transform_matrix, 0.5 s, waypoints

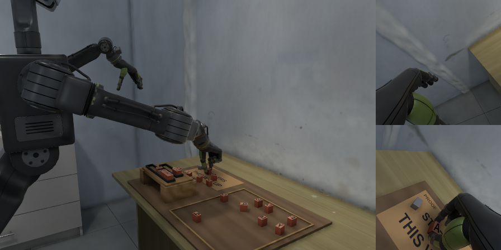R 635 3 33, 6 2 -100, 92 38 6, 10, tips 15 28 125, 15 62 126, 6 43 74, -10 40 66, -22 39 59. L 462 420 354, -1 0 -100, -100 -9 1, 96, tips 15 12 123, 21 -106 124, 4 -106 125, -13 -107 122, -28 -104 102. Base. Camera -33 -952 462, 50 84 -20, 86 -52 -1
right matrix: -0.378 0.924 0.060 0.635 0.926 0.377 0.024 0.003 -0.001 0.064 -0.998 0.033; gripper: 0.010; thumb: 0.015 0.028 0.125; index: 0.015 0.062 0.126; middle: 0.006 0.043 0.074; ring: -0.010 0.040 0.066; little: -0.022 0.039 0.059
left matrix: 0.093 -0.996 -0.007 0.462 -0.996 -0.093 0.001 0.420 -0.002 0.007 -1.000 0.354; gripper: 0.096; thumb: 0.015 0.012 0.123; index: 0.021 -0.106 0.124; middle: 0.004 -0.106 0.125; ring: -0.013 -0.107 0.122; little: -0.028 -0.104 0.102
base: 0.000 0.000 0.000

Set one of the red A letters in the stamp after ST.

right matrix: -0.378 0.924 0.060 0.634 0.926 0.377 0.024 0.003 -0.001 0.064 -0.998 0.044; gripper: 0.000; thumb: 0.017 0.039 0.122; index: 0.017 0.052 0.122; middle: 0.006 0.043 0.068; ring: -0.010 0.040 0.061; little: -0.021 0.040 0.055
left matrix: 0.093 -0.996 -0.008 0.462 -0.996 -0.093 0.001 0.420 -0.002 0.008 -1.000 0.354
